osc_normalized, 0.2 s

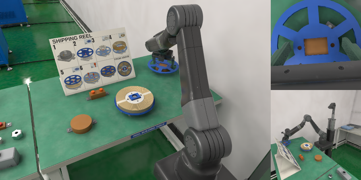R 687 -261 844, 27 -33 -91, -77 -63 0, 110. Base. Camera -178 408 1464, 69 -37 -62, -46 -89 2

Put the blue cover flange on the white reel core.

[0.002, 0.002, 0.000, 0.000, 0.000, 0.000, -0.27, 0.000, 0.000, 0.000]
